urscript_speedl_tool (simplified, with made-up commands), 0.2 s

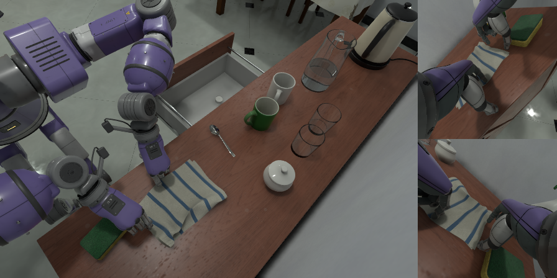R -129 669 152, 13 99 -8, 85 -15 -50, 36, tips 15 11 125, 15 82 126, 6 43 74, -10 40 66. L -108 683 297, -8 99 13, -49 -15 86, 44, tips 15 -6 125, 15 -88 125, 6 -43 74, -10 -40 66. Camera 1545, 7 85 52, 100 -8 0

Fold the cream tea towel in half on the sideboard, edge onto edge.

right: speedl(in_tool([-0.008, 0.150, -0.020, -0.12, -0.01, 0.09]), a=5)
right: rq_move(158)
right: set_thumb([0.000, 0.000, 0.000])
right: set_index([0.000, 0.000, 0.000])
right: set_middle([0.000, 0.000, 0.000])
right: set_ring([0.000, 0.000, 0.000])
left: speedl(in_tool([0.000, 0.000, 0.000, 0.00, 0.00, 0.00]), a=5)
left: rq_move(138)
left: set_thumb([0.000, 0.000, 0.000])
left: set_index([0.000, 0.000, 0.000])
left: set_middle([0.000, 0.000, 0.000])
left: set_ring([0.000, 0.000, 0.000])
